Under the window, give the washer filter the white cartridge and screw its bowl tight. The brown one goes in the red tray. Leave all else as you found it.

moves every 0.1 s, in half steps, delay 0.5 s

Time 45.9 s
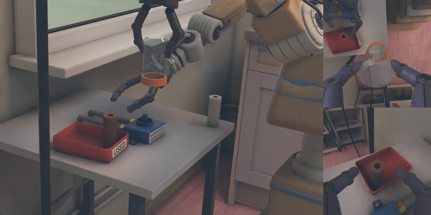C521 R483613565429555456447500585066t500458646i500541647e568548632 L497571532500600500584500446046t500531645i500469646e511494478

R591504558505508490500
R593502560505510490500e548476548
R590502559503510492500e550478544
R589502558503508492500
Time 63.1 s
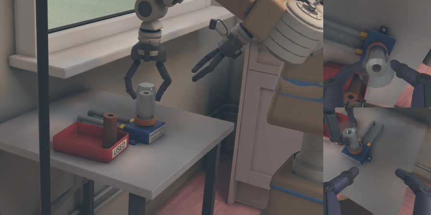C521 R528604602431572504506500600066t500459646i500541647e579517639 L494616582500600500599500487047t500531645i500467646e512519532

L501498499501450499500
L503498497501424499500i500499500
L503498497500404500500t500501500i500499500
L503498497500394500500
L501496499500392500500
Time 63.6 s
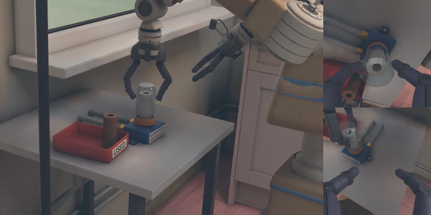C521 R528604602431572504506500600066t500459646i500541647e579517639 L494616582500600500600500503055t500536645i500464646e512519532

L501498499500390500500
L501498499500394500500
L503498497500394500500
L502498496500392500500
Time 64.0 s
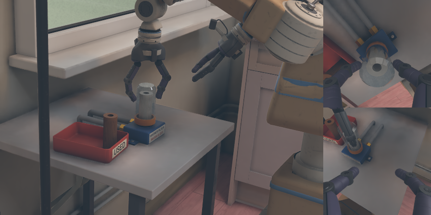C521 R528604602431572504506500600066t500459646i500541647e579517639 L494616582500600500581500558056t500537646i500464646e509523531

L503498497500392500500
L503498497500392500500e500508503
L503496497500394500500
L503496497500394500500e504500504
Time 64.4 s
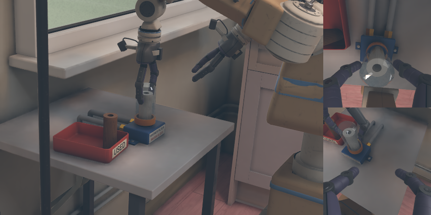C521 R528604602431572504506500600066t500459646i500541647e579517639 L494616582500600500516500599057t500537646i500464646e507527531

L503498497500394500500e505500506
L501498499500394500500e505500506
L501498499500392500500e503502503
L503498497500392500500e501502501
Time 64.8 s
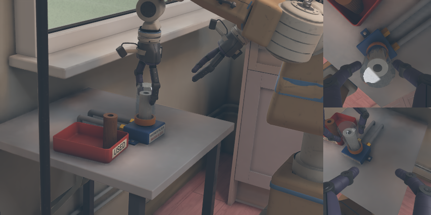C521 R528604602431572504506500600066t500459646i500541647e579517639 L494615582500600500441500581057t500537646i500464646e506530531

L503498497500392500500e503502503
L502496496500390500500
L502496496500390500500e501506504
L501498499501394499500e503498503
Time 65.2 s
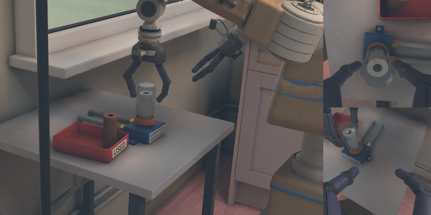C521 R528604602431572504506500600066t500459646i500541647e579517639 L494616582500600500400500507057t500537646i500464646e506529531

L501498499500410500500
L503498497500430500500e503502503
L503498497500462500500
hold
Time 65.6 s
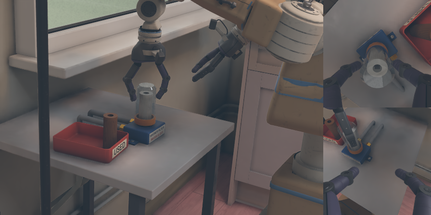C521 R528604602431572504506500600066t500459646i500541647e579517639 L494615582500600500419500442057t500537646i500464646e506530531

hold
hold
Lt500495500i500505500
hold
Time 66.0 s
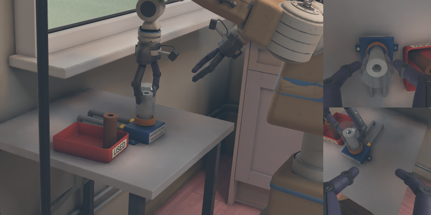C521 R528604602431572504506500600066t500459646i500541647e579517639 L494616582500600500458500409057t500537646i500464646e506529531

L501498499500502500500
L501498499500504500500t500493499i500512498
L503498497500512500500t500475493i500537487
L503498497500524500500t500460482i500555469
L501498499501552501500t500456477i500559462
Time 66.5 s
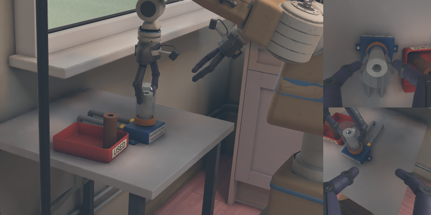C521 R528604602431572504506500600066t500459646i500541647e579517639 L494616582500600500458500409052t500534646i500466646e506529531

L501498499501580501500t500455476i500560460
L503498497500600500500i500560461
L504496499500610500500t500456478e515474505
L504496499500614500500
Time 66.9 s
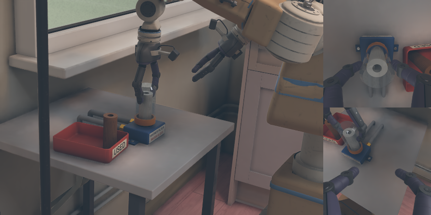C521 R528604602431572504506500600066t500459646i500541647e579517639 L494616582500600500449500414047t500532645i500468646e507529531

L504496499500614500500e507496505
L503496497500614500500
L503496497500614500500e500506503
L503496497500612503500e497510503
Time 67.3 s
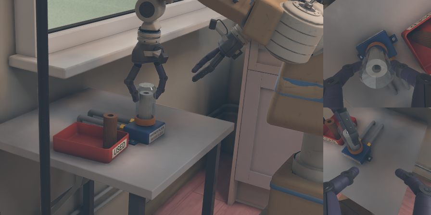C521 R527604602431572504506500600066t500459646i500541647e579517639 L493616582500600500406500465046t500531645i500468646e508525531

L504496496501612501500
L504496496500612500500e504500504
L503496497500616500500e502506506
L503496497500616500500e501506504
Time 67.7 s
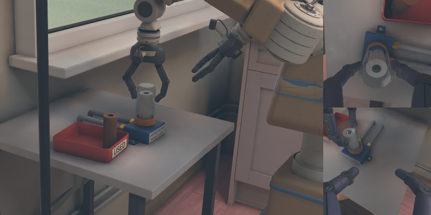C521 R527604602431572504506500600066t500459646i500541647e579517639 L493616582500600500411500545046t500531645i500468646e509523531

L503496495500612500500e500504503
L503494495501612501500e500504503
L502494496501612501500e501504504
L502494496500612500500e503502503
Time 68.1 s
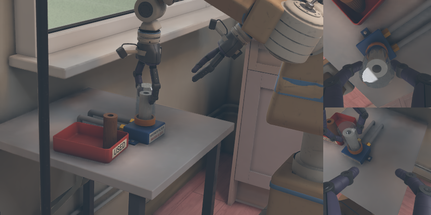C521 R527604602431572504506500600066t500459646i500541647e579517639 L493616582500600500473500596046t500531645i500468646e509524531

L502494496500612500500e501504504
L502494496500616500500
L502494496500610500500
L502494496501590501500
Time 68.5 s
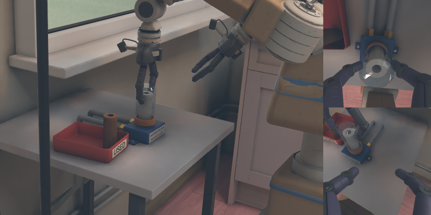C521 R528604602431572504506500600066t500459646i500541647e579517639 L494616582500600500561500579046t500531645i500468646e509524531

L502494496500570500500
L500494497500540500500
hold
hold
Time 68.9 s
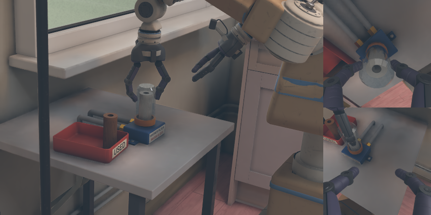C521 R528604602431572504506500600066t500459646i500541647e579517639 L494616582500600500599500511046t500531645i500468646e510522532

Lt500465486i500550475
L500494497500498500500t500487497i500519496
L500494497500494500500t500501500i500499500
L500494497500486500500t500503500i500497500
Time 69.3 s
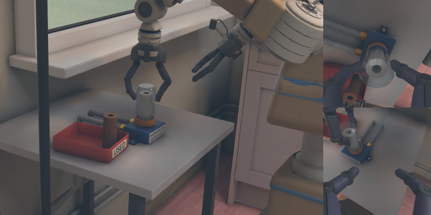C521 R528604602431572504506500600066t500459646i500541647e579517639 L494616582500600500599500486046t500531645i500468646e511520532

L502496496500470500500t500503500i500497500
L503496497500450500500i500498500
L501498499500424500500
L501498499500404500500t500501500i500499500
L503498497500394500500i500499500
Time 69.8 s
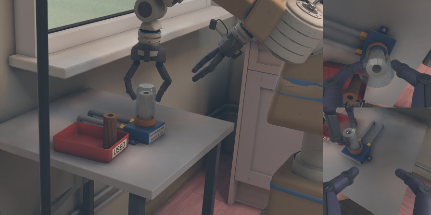C521 R528604602431572504506500600066t500459646i500541647e579517639 L494616582500600500599500490051t500533645i500466646e511520532

L503498497500392500500t500501500i500499500
L503498497500394500500
L503498497501394501500
L503498497500392500500
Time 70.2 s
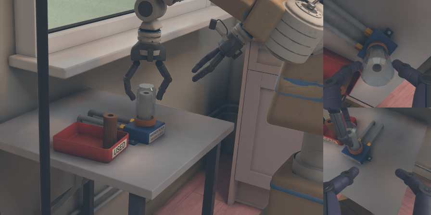C521 R528604602431572504506500600066t500459646i500541647e579517639 L493616582500600500594500533055t500536645i500464646e509523532

L503498497500392500500
L503498497500392500500t500501500e501508504
L503498497500394500500e504500504
L501496499500392500500
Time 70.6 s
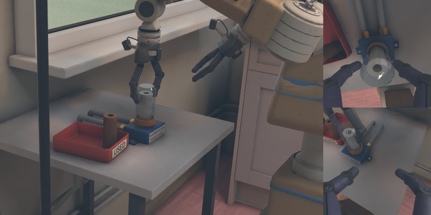C521 R528604602431572504506500600066t500459646i500541647e579517639 L494616582500600500544500590056t500537645i500464646e507528531

L500496497500392500500e504506507
L503498497500394500500e504500504
L503498497500392500500e504500504
L503498497500394500500e503502503
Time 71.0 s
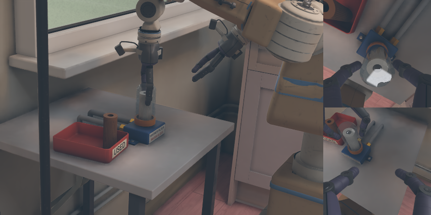C521 R527604602431572504506500600066t500459646i500541647e579517639 L494616582500600500467500595057t500537645i500464646e506529531

L503496497500392500500e504500504
L503496497500392500500e504500504
L501498499500390500500e503502503
L503498497500392500500e502506506
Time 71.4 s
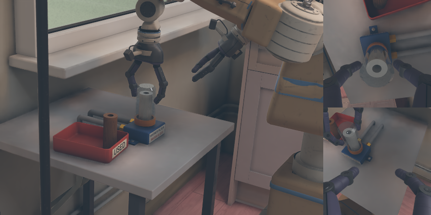C521 R527604602431572504506500600066t500459646i500541647e579517639 L494616582500600500410500543057t500537645i500464646e506530531

L503498497500396500500e503500503
L503498497500410500500
L502498496500430500500
L500496497500462500500
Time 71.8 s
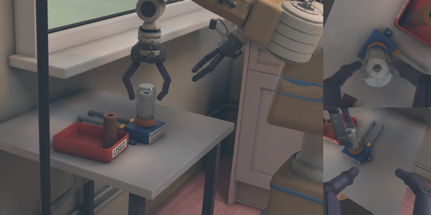C521 R528604602431572504506500600066t500459646i500541647e579517639 L494616582500600500406500467057t500537645i500464646e506529531

L501498499500488500500
Le503496503
hold
L502496496
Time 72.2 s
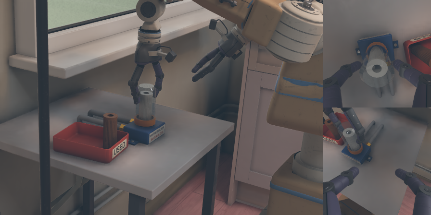C521 R528604602431572504506500600066t500459646i500541647e579517639 L494616582500600500449500414057t500537645i500464646e506530531

Lt500496500i500505500
hold
L503498497t500496500i500505500
L503500497500502500500t500496500i500499500
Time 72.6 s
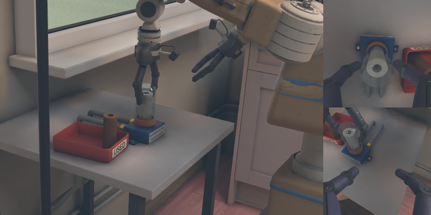C521 R528604602431572504506500600066t500459646i500541647e579517639 L494616582500600500458500409057t500537645i500464646e506530531

L503500497500504500500t500493499i500512498
L503498497500512500500t500475493i500538487
L503500497500524500500t500461482i500556468
L503500497500552500500t500456478i500560461
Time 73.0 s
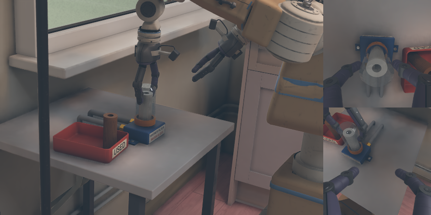C521 R528604602431572504506500600066t500459646i500541647e579517639 L494616582500600500458500409052t500534645i500466647e506530531

L503498497500580500500t500455477i500560460
L503498497500602500500e510480502
L503498497500610500500
L503498497500614500500
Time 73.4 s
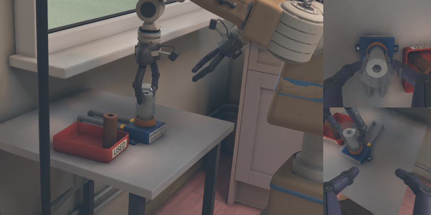C521 R528604602431572504506500600066t500459646i500541647e579517639 L494616582500600500453500412047t500532645i500468646e506530531

L503498497500614500500
L503496497500614500500e504496502
L503496497500616500500e499506501
L503496497500614500500
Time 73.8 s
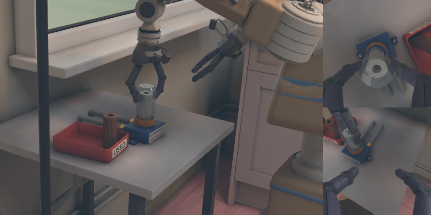C521 R527604602431572504506500600066t500459646i500541647e579517639 L493616582500600500407500464046t500531645i500468646e508526531

L504496496500614500500e500506503
L504496496500612500500
L503496495500614500500e500506503
L503496495500612500500
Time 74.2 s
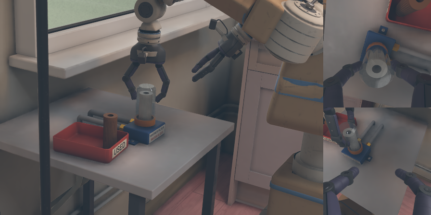C521 R527604602431572504506500600066t500459646i500541647e579517639 L493616582500600500410500544046t500531645i500468646e509524532

L503496495500614500500e500506503
L502496496500614500500e500506503
L502496496500614500500e500506503
L502496496500614500500e503500503
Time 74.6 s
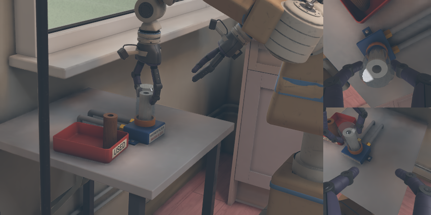C521 R527604602431572504506500600066t500459646i500541647e579517639 L493616582500600500463500593046t500531645i500468646e509524531

L502496496500614500500e503502503
L502494496500614500500
L502494496501610501500
L502494496501592501500
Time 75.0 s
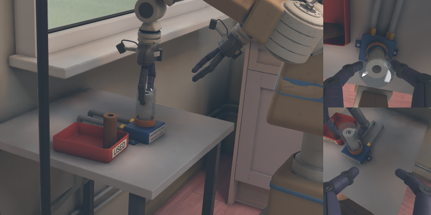C521 R528604602431572504506500600066t500459646i500541647e579517639 L494616582500600500543500590046t500531645i500468646e509524531

L502494496500570500500
L500494497500540500500
hold
hold
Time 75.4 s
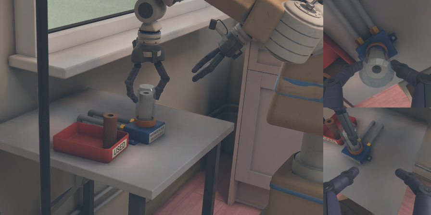C521 R528604602431572504506500600066t500459646i500541647e579517639 L494617582500600500596500529046t500531645i500468646e510522532

hold
Lt500476492i500537487
L500494497500496500500t500499500i500501500
L500494497500492500500t500502500i500498500
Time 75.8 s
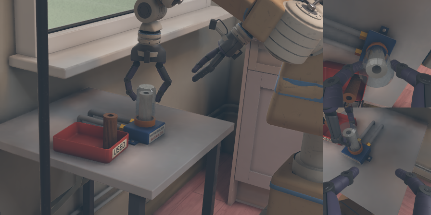C521 R528604602431572504506500600066t500459646i500541647e579517639 L494617582500600500599500486046t500531645i500468646e511520532

L502496496500486500500t500504500i500496500
L500496497500468500500
L501498499500448500500
L501498499500422500500t500501500
L503498497500402500500t500501501
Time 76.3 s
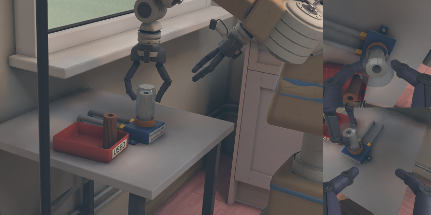C521 R528604602431572504506500600066t500459646i500541647e579517639 L494616582500600500599500488051t500533645i500466647e511520532

L503496497500392500500t500501501i500499500
L503498497500390500500t500501501
L501498499500392500500t500501500
L503498497500392500500
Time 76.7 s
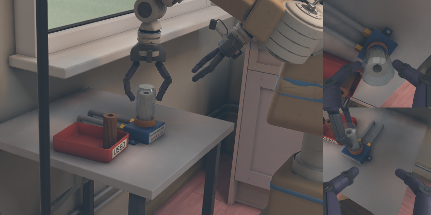C521 R528604602431572504506500600066t500459646i500541647e579517639 L494616582500600500597500525055t500536645i500464647e510522532

L503498497500390500500
L503498497499390501500
L501498499500392500500e501514507
L501498499500392500500e504506507
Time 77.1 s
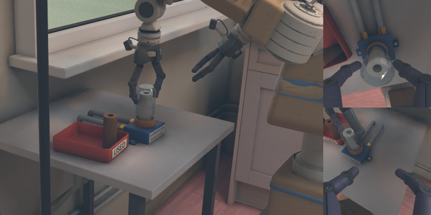C521 R528604602431572504506500600066t500459646i500541647e579517639 L494616582500600500550499586057t500537646i500463646e507526531

L502496496500388500500e504498504
L503498497500390500500e504500504
L503498497500390500500
L503498497500388500500e501508504
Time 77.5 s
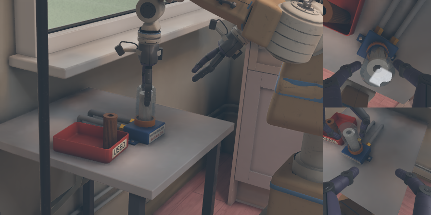C521 R527604602431572504506500600066t500459646i500541647e579517639 L494616582500600500474500596058t500538646i500463646e506530531

L503496497500388500500e504498504
L503496497500390500500e505498506
L501498499500390500500e503502503
L501498499500390500500e503502503
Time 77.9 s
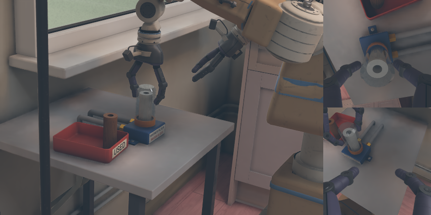C521 R528604602431572504506500600066t500459646i500541647e579517639 L494616582500600500412500548058t500538646i500463646e506530531

L501496499500388500500e503502503
L503498497500388500500e503502503
L503498497500392500500
L502498496500394500500e501506504
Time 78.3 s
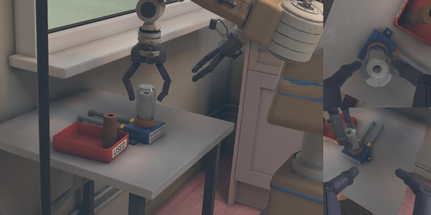C521 R528604602431572504506500600066t500459646i500541647e579517639 L494616582500600500405500470058t500538646i500463646e506530531

L502498496500408500500
L503496497500430500500e503498503
L503498497500460500500
hold
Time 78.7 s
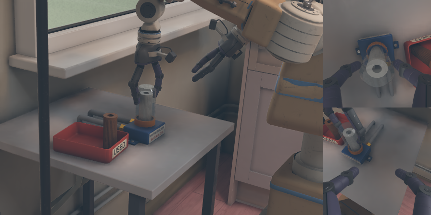C521 R528604602431572504506500600066t500459646i500541647e579517639 L494616582500600500456500410058t500538646i500463646e506530531

hold
hold
hold
hold
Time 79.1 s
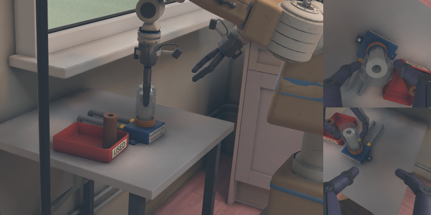C521 R528604602431572504506500600066t500459646i500541647e579517639 L494616582500600500507500400058t500538646i500463646e506530531

L503496500
hold
L503496497
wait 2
L501500499t500495500i500505500
hold
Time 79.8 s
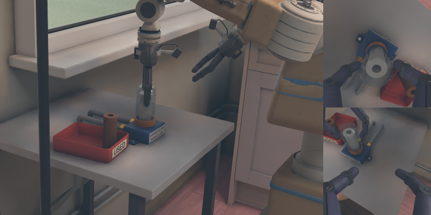C521 R528604602431572504506500600066t500459646i500541647e579517639 L494616582500600500506500400058t500538646i500463646e506530532

L503500497500502500500t500495500i500505500
L503498497501504501500t500499500i500501500
L503498497501512501500t500483496i500525493
L503500497500524500500t500466487i500548478
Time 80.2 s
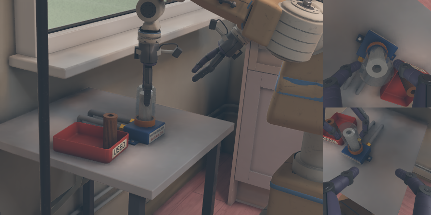C521 R528604602431572504506500600066t500459646i500541647e579517639 L494616582500600500506500400056t500537646i500464647e506530531

L502500496500552500500t500455477i500560461
L501498499500578500500e511486506
L501498499500594500500t500455476i500560460
L501496499500600500500t500456477
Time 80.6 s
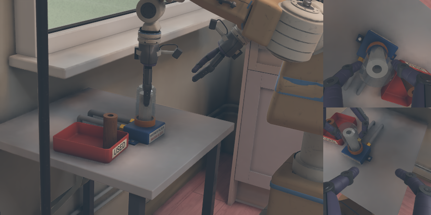C521 R528604602431572504506500600066t500459646i500541647e579517639 L494617582499600500500500400047t500532646i500468646e506530531

L501496499500602500500
L503496497500602500500
L503496497500604500500e507494505
L504496499499602501500e504502504
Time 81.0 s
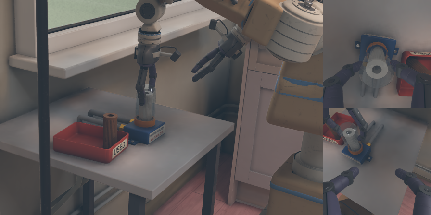C521 R528604602431572504506500600066t500459646i500541647e579517639 L493617582500600500453500412045t500530645i500469646e507527531

L503496497500602503500e502506506
L503496497500602500500
L503496497500602500500e501504504
L503496497501602501500e498508504
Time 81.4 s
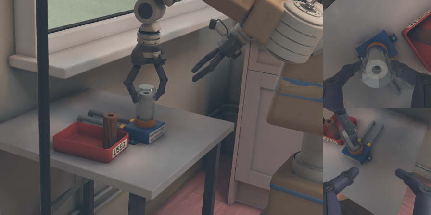C521 R527604602431572504506500600066t500459646i500541647e579517639 L493617582501600500406501467045t500530645i500469646e509524531

L503496497501602501500
L503496497500604500500e504502504
L503496497499604501500e501508504
L503496497501602501500
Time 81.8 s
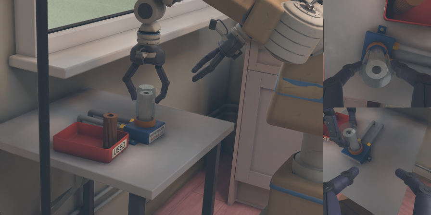C521 R528604602431572504506500600066t500459646i500541647e579517639 L493617582500600500408500540045t500530645i500469646e509524532

L502496496501604501500e499504501
L502494496500604500500e499506501
L502494496500600500500e500506503
L502494496500602500500e501502501
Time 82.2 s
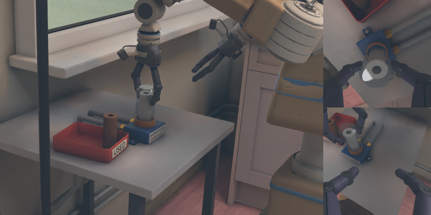C521 R528604602431572504506500600066t500459646i500541647e579517639 L493617582500600500459500591045t500530645i500469646e509524532

L502494496501596501500e501500501
L502494496501586501500e501500501
L502494496500576500500
L502494496500564500500e500506503
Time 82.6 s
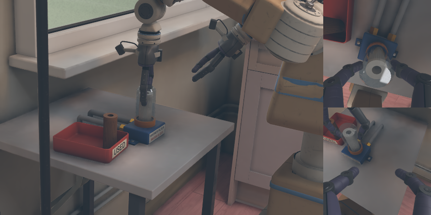C521 R528604602431572504506500600066t500459646i500541647e579517639 L494617582500600500532500595045t500531645i500469646e509525532

L502494496500550500500
L500494497501538499500
L500494497500524500500
hold
